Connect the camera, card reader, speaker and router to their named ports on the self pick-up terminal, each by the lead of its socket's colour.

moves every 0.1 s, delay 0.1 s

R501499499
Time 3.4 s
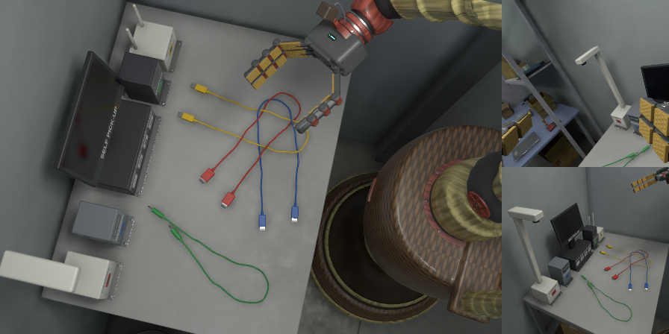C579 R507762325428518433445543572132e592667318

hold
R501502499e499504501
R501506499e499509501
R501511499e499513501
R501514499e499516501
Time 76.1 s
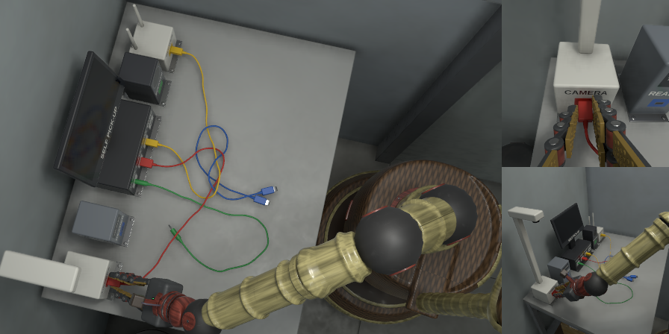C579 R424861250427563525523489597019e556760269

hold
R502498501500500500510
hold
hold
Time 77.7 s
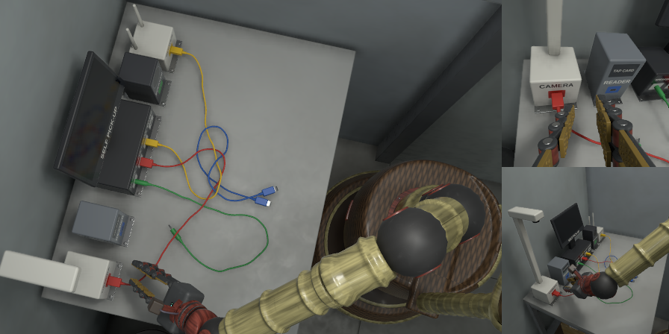C579 R439851256435561546542478588030e563755268

R524503521508517497500
R524503521508517496500
R524507521508516496500
R523512520507516496500
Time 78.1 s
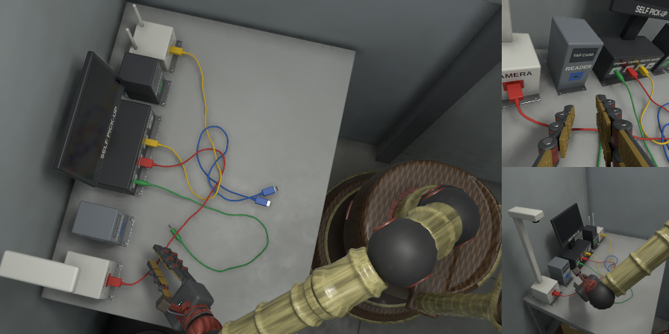C579 R448853264451557566559466573030e560758264

R518521517506513496500
R512526512504509497500
R507525507503506498500
R503518503
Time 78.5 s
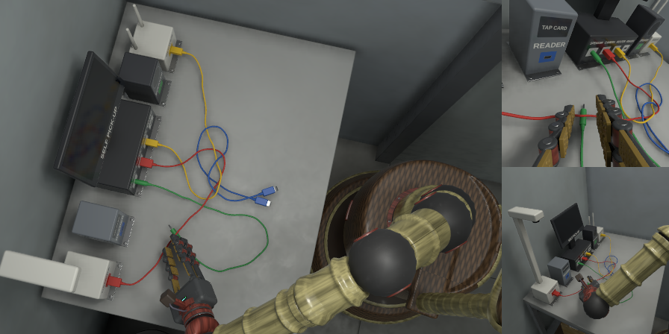C579 R454864270466554577569458559030e552765259

R502509501
hold
hold
hold
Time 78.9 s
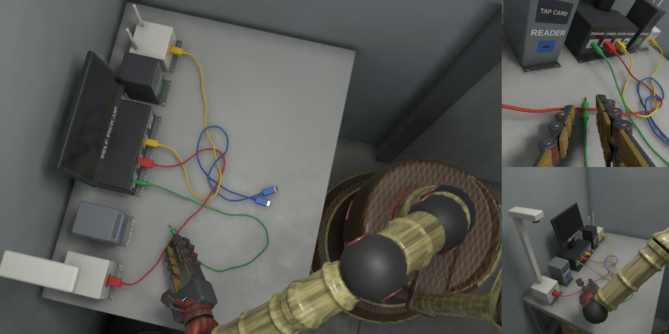C579 R455867270467553578569458558030e550766258

R501499501500500500492
R501500502
R502501503500501500500
R502502503
R501503503500501500500
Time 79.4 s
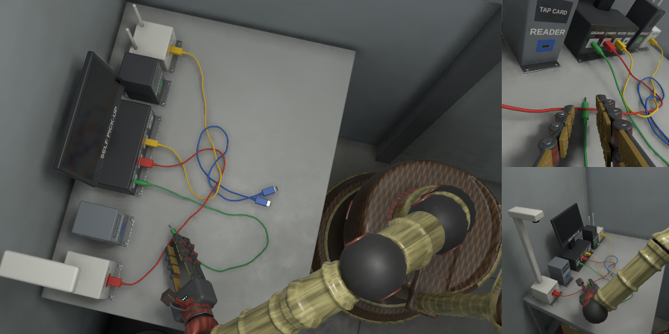C579 R455867271468553578570457558028e550767258

R501503504
R502502504500501500500
R502501504
R501502505499501500500
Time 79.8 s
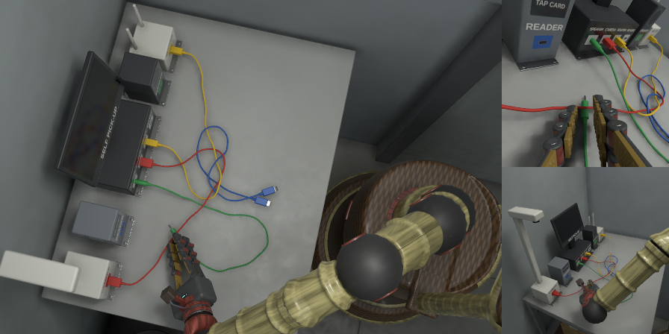C579 R455869272469553579570457557022e549767258

R500502505
R499501505500501500500
R499500505
R499500505
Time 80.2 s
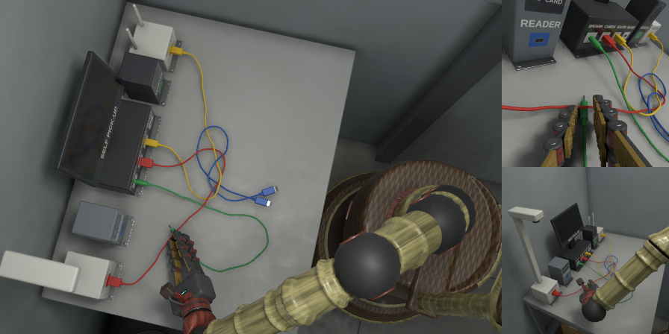C579 R454871274470554579571457556022e548768259

R499499505
R499499504
R500500502
R502502500
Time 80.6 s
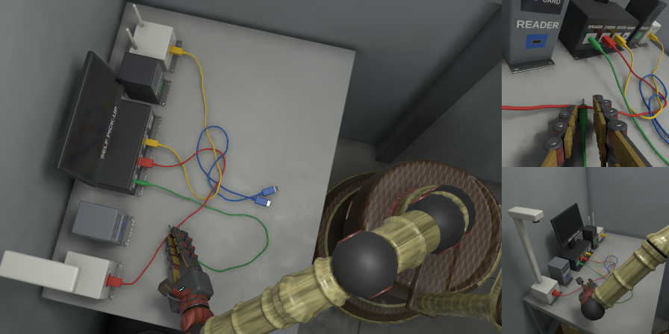C579 R453871276470554579571457556022e547768259

R502502499
R502502499
R502498500
hold
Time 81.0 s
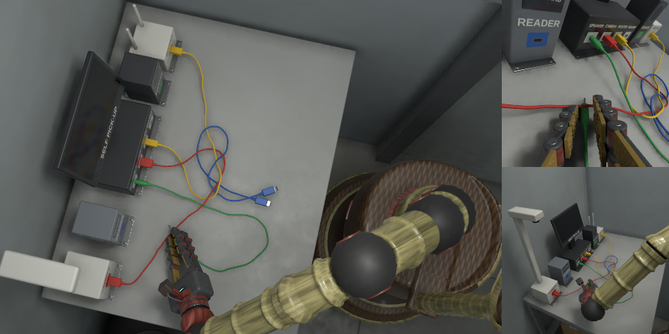C579 R453872276469553579571458556021e547769259

hold
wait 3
R502500500500500500479
R502501500
hold
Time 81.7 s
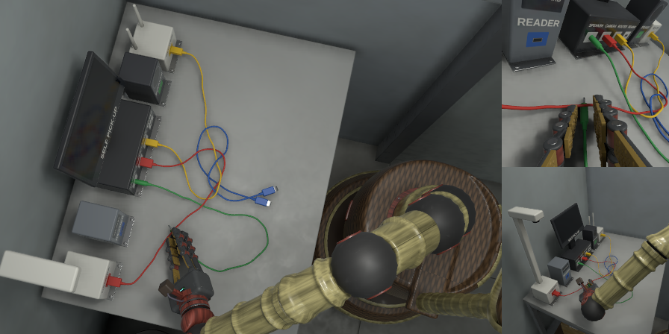C579 R454872275470553579571457556021e547769259

R502501501
hold
R501499501
hold
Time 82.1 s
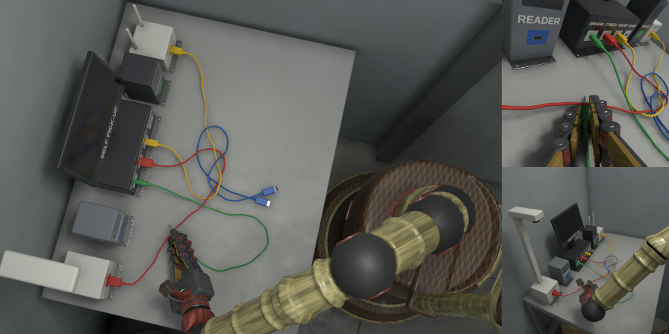C579 R454872275470554579571457556011e547769259

hold
R507498495
R513496489
R521490483
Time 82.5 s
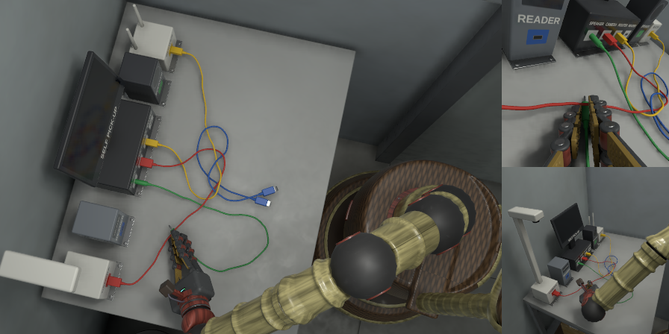C579 R454872275470554579571457556010e547769259

R524482481499500501500
R521468486498498501500
R515457496497496501500
R508458517494495501500
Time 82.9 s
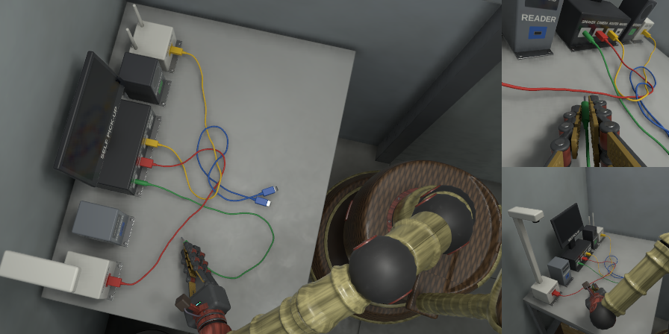C579 R464863267467554577570459559010e559760260

R503468537492494501500
R500482550491494500500
R500490553490493499500
R500496553490493498500
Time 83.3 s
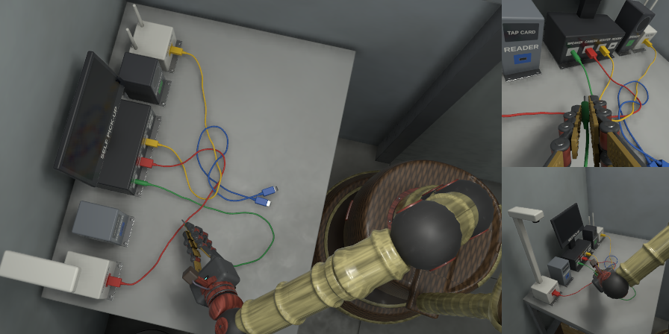C579 R465852281461562568565466568010e570752272

R501497554490492499500
R501499554492492500500
R501499554493491501500
R500500554494491502500
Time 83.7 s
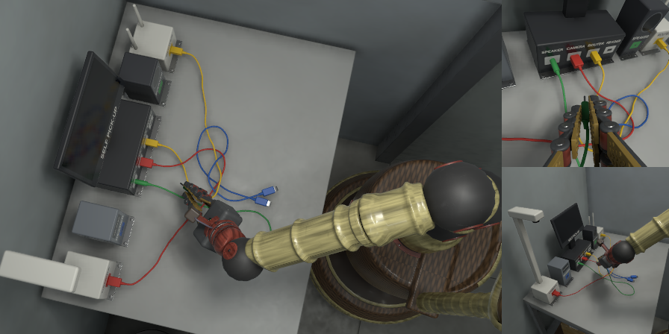C579 R464852304455571554556475579010e582747286

R500500555494491504500
R501500555495490506500
R502500555497489507500
R501500555498490509500
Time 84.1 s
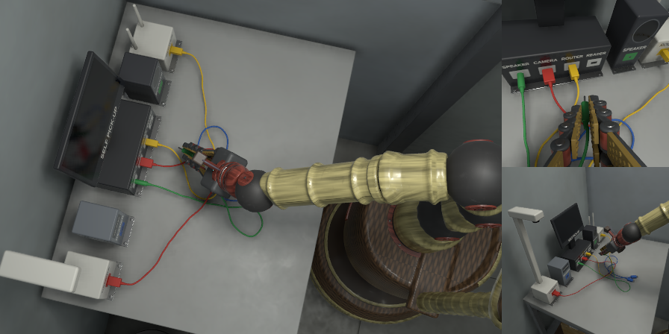C579 R463852327444573540545485588010e589745293

R500501555498490510500
R498504554497490511500
R497508552497490510500
R494512544497492508500
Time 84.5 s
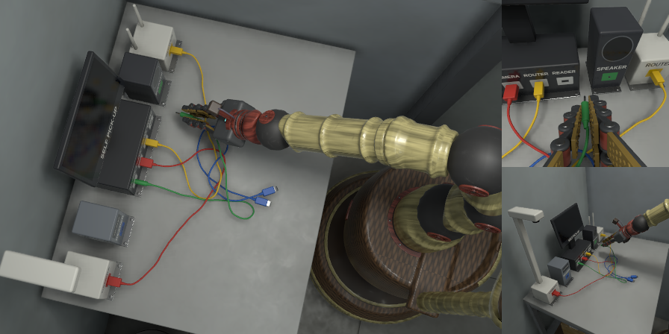C579 R462854350430565528531494595010e590748299

R491515535498494507500
R489516522499497504500
R491512512500499502500
R495506504500500501500
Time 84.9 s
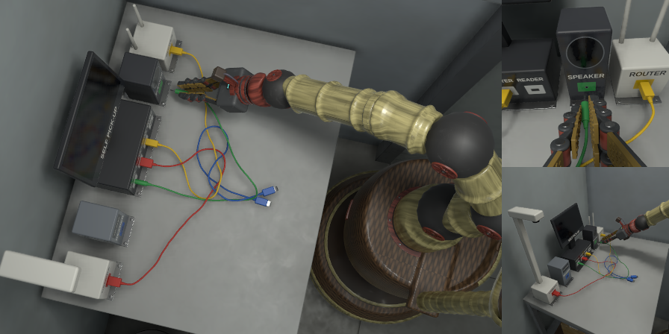C579 R459860365422560518522500598010e584757307

hold
hold
hold
hold
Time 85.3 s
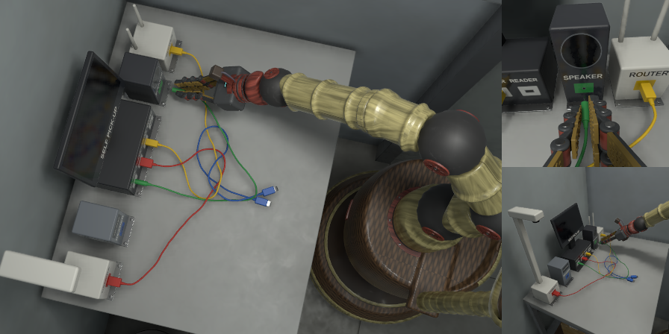C579 R457862366421559518522500598010e583759309

hold
R500499500
R500499499
hold
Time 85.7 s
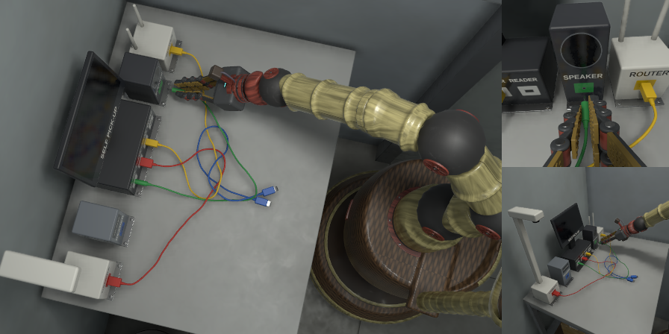C579 R457862366421559518522500598010e583759309

hold
hold
R500499501
R498499501
R497499501
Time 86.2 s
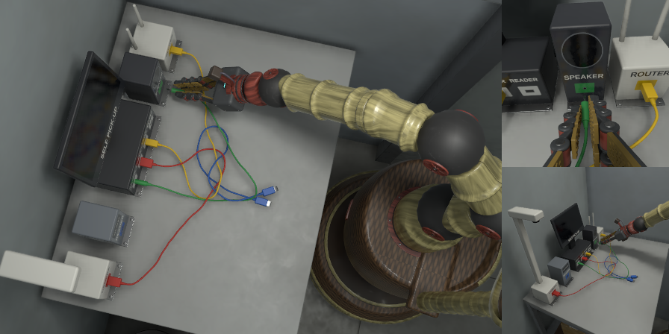C579 R457862366421559518522500598010e582760309

R497499501
R497498501
R497498501500499500500
R496498501
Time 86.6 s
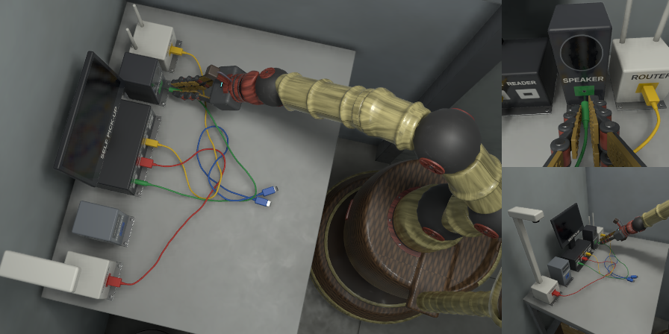C579 R455862367421559518522500598010e581760309

R496498501
R496498501
R496497501
R494496502
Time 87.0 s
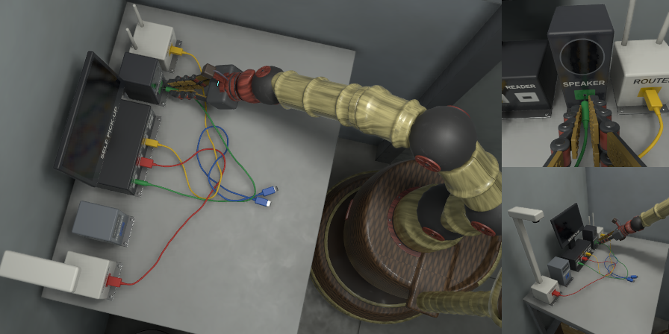C579 R453862367421559517521500598010e579760310

R492496502
R490497503
R488498503
R499500500500500500500
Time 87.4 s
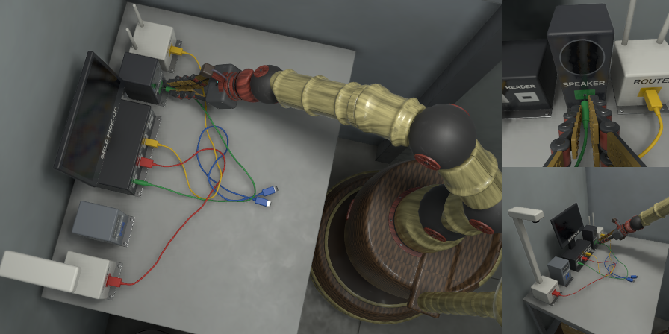C579 R453862367422561517521500598010e578759311

hold
hold
hold
R499495501
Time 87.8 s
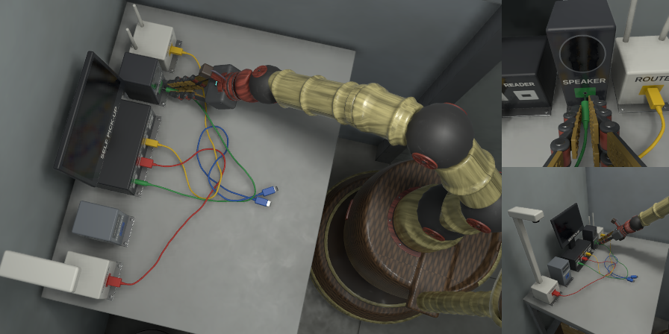C579 R453864367423561516521500598010e578759311

hold
hold
R500495500
R502494500
